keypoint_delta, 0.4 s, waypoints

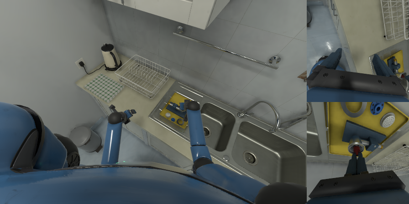R 231 795 472, 1 84 54, -100 0 2, 6. L -175 774 377, 9 86 50, 82 -35 45, 94. Base. Camera 1757, 0 84 54, 100 0 0

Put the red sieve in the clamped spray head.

R500516500494500500507500499 L500500500 B500500500
